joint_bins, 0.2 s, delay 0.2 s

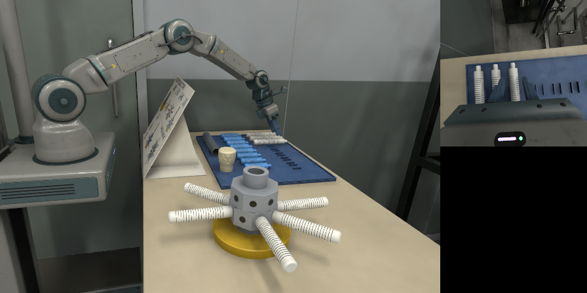R joints -23 59 -9 60 -3 37 23, 791 208 67, 43 -2 -90, -2 -100 1, 38. Torso joints 553. Base. Camera 277 -849 391, 24 91 -33, 97 -24 4

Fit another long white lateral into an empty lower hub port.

128 134 128 127 128 124 129 87 128 128 128 128
